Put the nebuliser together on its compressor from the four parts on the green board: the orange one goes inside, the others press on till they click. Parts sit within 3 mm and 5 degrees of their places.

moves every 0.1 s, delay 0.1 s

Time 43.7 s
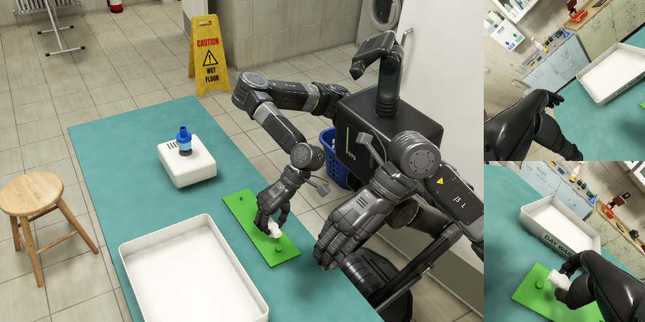C539 R516716453500600500411500455023t516528624i524567625m506566625r491540558l479540553e504658536 L547661385500600500590500544096t515512623i521394624m504394625r487393622l472396602e626663382

R468478542
R467479543r500501499l500501499
R468480543e496496551
R468481542e499497550
R467481542r500501499
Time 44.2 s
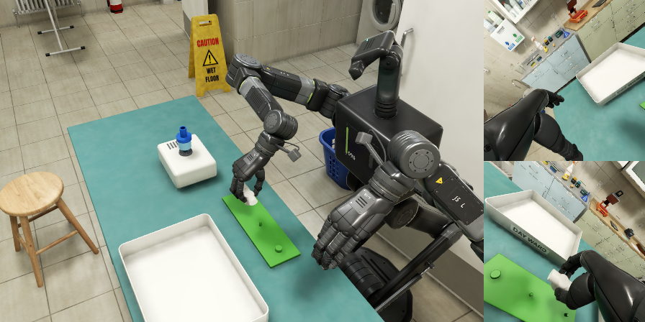C539 R502707472500600500411500455023t516528624i524567625m506566625r490541557l478541552e501656558 L547661385500600500590500544096t515512623i521394624m504394625r487393622l472396602e626663382

R467481543
R467481543
R467481542r499501499
R467481542
R467481543
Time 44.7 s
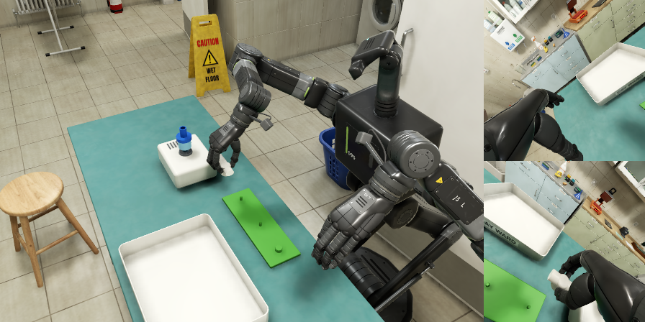C539 R485698493500600500411500455023t516528624i524567625m506566625r490542556l478542551e503658582 L547661385500600500590500544096t515512623i521394624m504394625r487393622l472396602e626663382

R467480543
R467480543e512505531
R467481543e512504527
R467481543e511505524
R467482542
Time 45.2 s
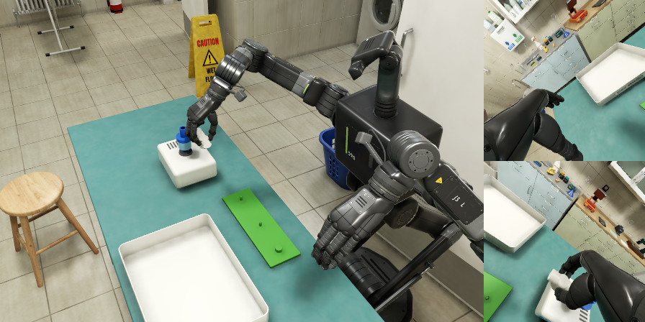C539 R466687517501600500411501455023t516528624i524567625m506566625r489542556l478542551e509663601 L547661385500600500590500544096t515512623i521394624m504394625r487393622l472396602e626663382

R467483543
R469488541
R473492536
R480500526
R489507516
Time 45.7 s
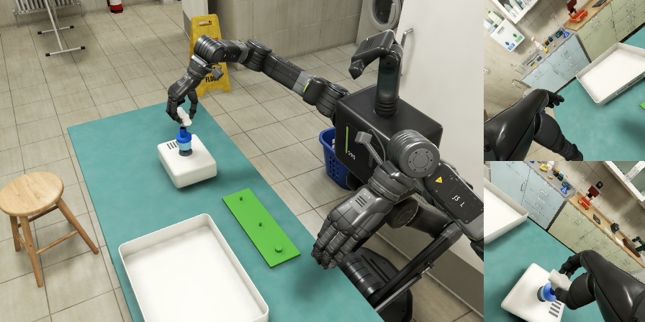C539 R453682535501600500411501455023t516528624i524567625m506566625r489542556l478542551e512665607 L547661385500600500590500544096t515512623i521394624m504394625r487393622l472396602e626663382

R495510508
R499509502
R501505500
R502502500
R501500501
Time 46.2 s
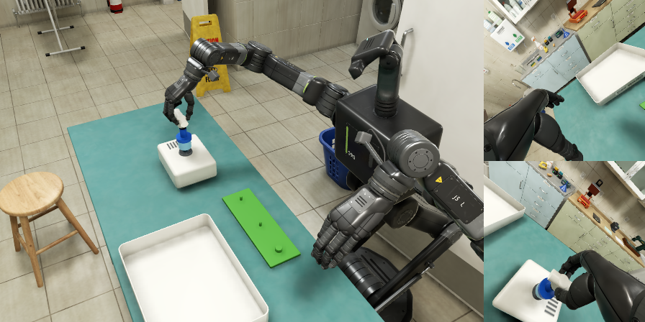C539 R451687538501600500411501455023t516528624i524567625m506566625r489542556l478542551e513668609 L547661385500600500590500544096t515512623i521394624m504394625r487393622l472396602e626663382

hold
hold
R501499500
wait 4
R502499500
hold
R501498500
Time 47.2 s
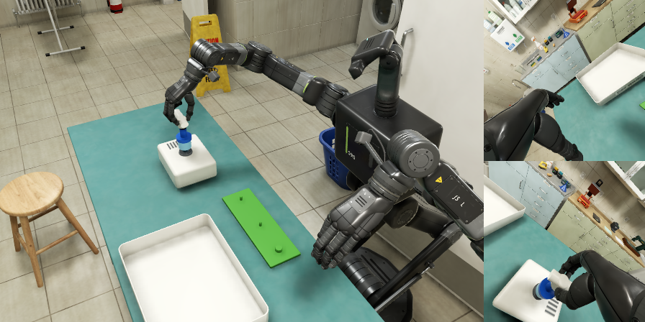C539 R451687538501600500411501455023t516528624i524567625m506566625r489542556l478542551e513668609 L547661385500600500590500544096t515512623i521394624m504394625r487393622l472396602e626663382

R501498500
hold
R501499501500500501500
R502501502498498503500
R503502504497497506500
R504503504496498508500
R505503503496499507500
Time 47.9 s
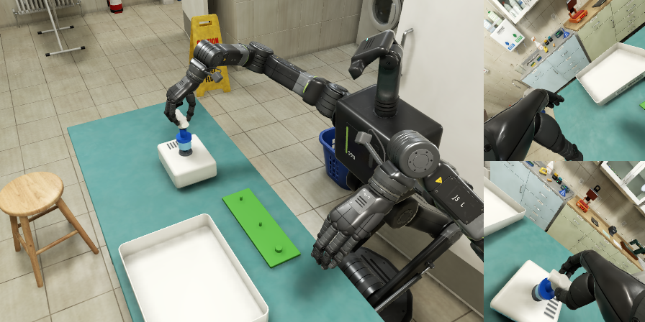C539 R451688538495600498412494453023t516528624i524567625m506566625r489542556l478542551e514670611 L547661385500600500590500544096t515512623i521394624m504394625r487393622l472396602e626663382

R504503501497500504500
R502503500
R498502499
R496501498
R495501497503500494500
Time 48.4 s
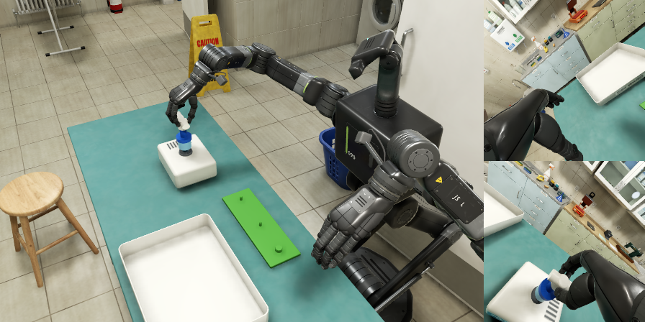C539 R451689538490599494412488453023t516528624i524567625m506566625r489542556l478542551e517673615 L547661385500600500590500544096t515512623i521394624m504394625r487393622l472396602e626663382

R496502497506500490500e489487482
R499503498505499491500
R501503500
R502502502
hold
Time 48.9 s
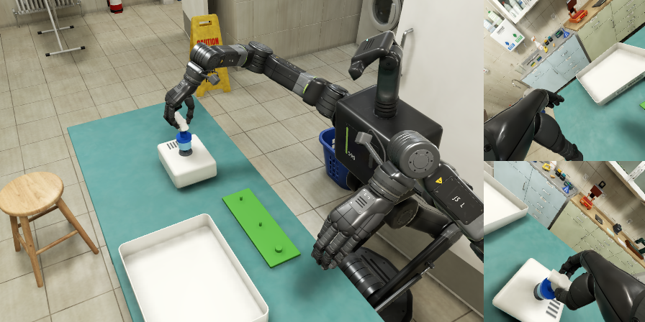C539 R450690538501600500412500452023t516528624i524567625m506565625r489542556l478542551e514669610 L547661385500600500590500544096t515512623i521394624m504394625r487393622l472396602e626663382

hold
hold
R502507501t501517496i499492498m500493498
R502512501t501520494i499490497m500491497
R501516501t501520494
R501518501r500501500
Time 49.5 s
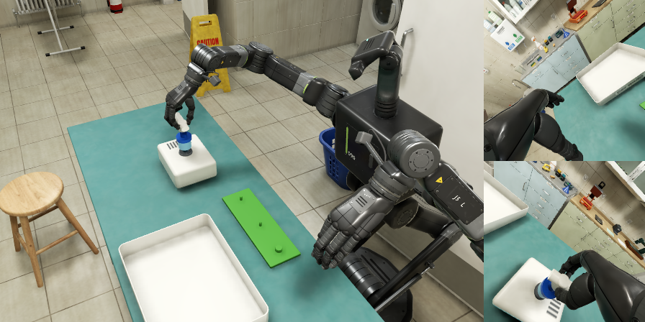C539 R451691538500600499412499452022t515529624i524566625m506565625r489542556l478542551e514670611 L547661385500600500590500544096t515512623i521394624m504394625r487393622l472396602e626663382

R501517501t502520494
R501511501t503521493
R500505500
R500500500
R500499500
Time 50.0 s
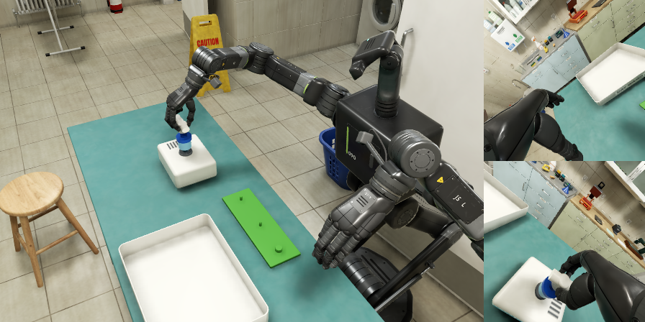C539 R451693538500600499412499452022t515529624i524566625m507565625r490543556l478542551e514671611 L547661385500600500590500544096t515512623i521394624m504394625r487393622l472396602e626663382

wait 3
R501499500t502516496i499493499m499493498
Rt500505499i499498500m500498500
Rt500499500i500501500m500501500
R501498500t500499500
R501494501t500499500i500502500m500502500
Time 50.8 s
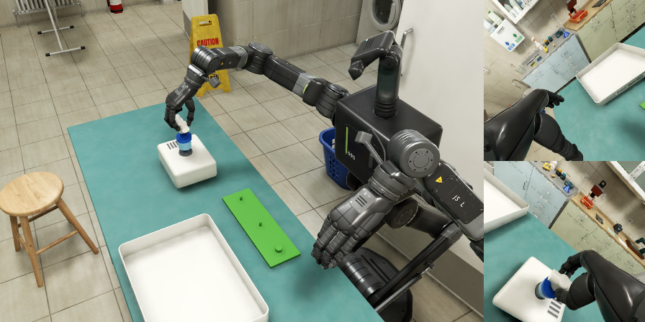C539 R451693538500600500412500452025t514527624i524567625m506566625r490543556l478542551e514670611 L547661385500600500590500544096t515512623i521394624m504394625r487393622l472396602e626663382

R501488501t500498500i500503500m500502500
R502478500t500494500i500506500m500506500r500499501l500499501
R506470499t501488500i500511500m500511500r500500503l500498504
R516464497t501484500i500516500m500516500r500498506l500499503
R526464495t501482500i500518500m500518500r500499503l501498503
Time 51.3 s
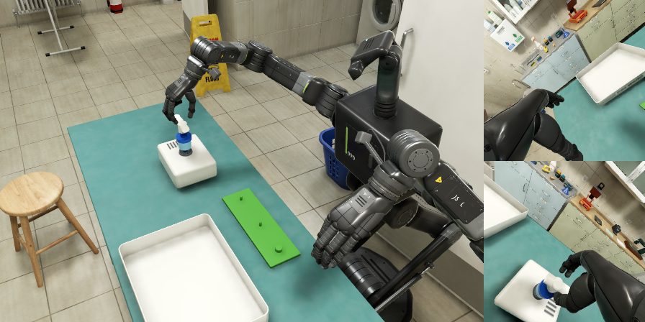C539 R452684538501600500412500452042t515518624i524576625m506575625r490542558l478540554e513668609 L547661385500600500590500544096t515512623i521394624m504394625r487393622l472396602e626663382

R533471493t500482500i499519500m500518500r500497504l501499504
R533481493t500484500i499515500m500516500r500499505l501499504e505490502
R527489495i499508500m500510500l500501503
R520493497i500503500r500500502l500500502
R511497499r500500501
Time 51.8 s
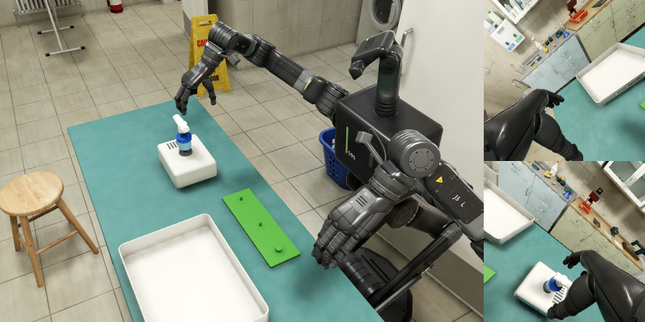C539 R466673534500600500412500452090t515495625i523599625m506599625r490540565l478539559e515663609 L547661385500600500590500544096t515512623i521394624m504394625r487393622l472396602e626663382

R504498500
hold
hold
hold
hold
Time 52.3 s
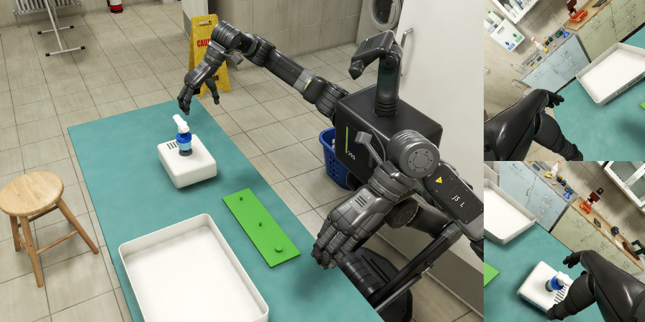C539 R467672534501600500412500452091t515494624i524600625m507599625r490540566l478539559e515662609 L547661385500600500590500544096t515512623i521394624m504394625r487393622l472396602e626663382

hold
hold
hold
hold
hold
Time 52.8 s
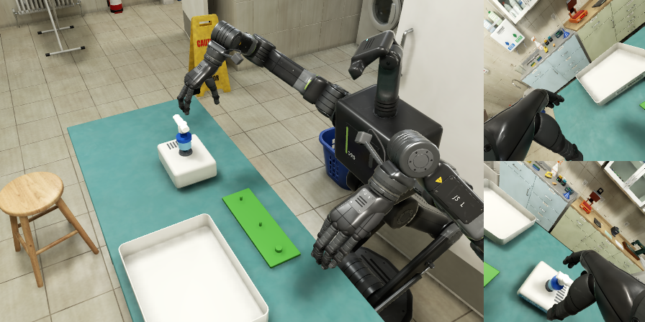C539 R467672534501600500412500452091t515494624i524600625m507599625r490540566l478539559e515662609 L547661385500600500590500544096t515512623i521394624m504394625r487393622l472396602e626663382

done
